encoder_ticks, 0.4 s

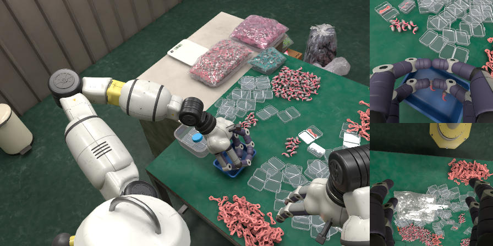R joints 105 -6 -65 79 99 -115 -44, 549 158 279, 0 0 -100, -70 72 0, 202, tips 29 -117 235, 29 116 235, -29 116 235, -29 -116 235. L joints 60 123 -68 141 -80 37 -96, 449 592 31, 56 -25 -79, -41 -91 0, 0, tips 29 13 210, 29 -11 210, -29 -16 211, -29 16 211. Torso joints 413. Camera 245 -128 1197, -1 64 -77, 98 -15 -14
3239,1976,1308,2941,3178,738,1544,202,29,-117,235,29,116,235,-29,116,235,-29,-116,235,2729,3444,1279,3654,1141,2464,961,0,29,13,210,29,-11,210,-29,-16,211,-29,16,211,413

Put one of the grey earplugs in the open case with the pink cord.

3238,1976,1307,2942,3178,739,1544,202,29,-117,235,29,116,235,-29,116,235,-29,-116,235,2744,3444,1286,3653,1152,2482,960,0,29,13,210,29,-11,210,-29,-14,210,-29,14,210,414
